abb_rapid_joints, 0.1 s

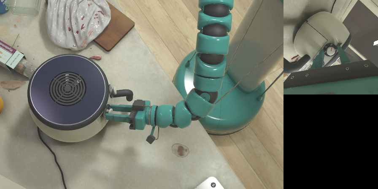R joints -22 29 -16 -9 -77 -28 -12, 762 65 149, 74 -63 -24, 62 50 60, 44. Torso joints 829. Camera 943 418 1422, -22 -26 -94, -85 53 5
MoveAbsJ [-22.5,29.3,-15.7,-9.5,-77.2,-28.3,-11.8], vmax, fine, tool0;
g_MoveTo 43.6;
Set_torso [828.7];

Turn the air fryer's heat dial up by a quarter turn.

g_MoveTo 20.2;
